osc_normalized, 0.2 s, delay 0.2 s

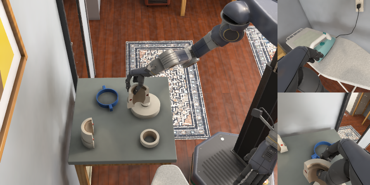R 527 -331 159, 44 15 -89, 30 -95 -2, 12, tips 15 33 124, 23 59 125, 6 61 125, -10 43 56, -22 42 51. L 496 277 313, 25 -23 -94, -87 -47 -11, 96, tips 15 12 123, 21 -106 124, 4 -106 125, -13 -107 122, -28 -104 102. Base. Camera 1090 533 1358, -37 -53 -76, -82 57 0

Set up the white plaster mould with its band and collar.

[-0.162, -0.073, -0.071, -0.003, 0.005, -0.190, 1.00, 0.000, 0.000, 0.000, 0.000, 0.000, 0.000, 0.000, 0.000, 0.000, 0.000, 0.000, 0.000, 0.000, 0.000, 0.000, 0.000, 0.000, 0.000, 0.000, 0.000, 0.000, -1.00, 0.000, 0.000, 0.000, 0.000, 0.000, 0.000, 0.000, 0.000, 0.000, 0.000, 0.000, 0.000, 0.000, 0.000, 0.000, 0.000, 0.000, 0.000]
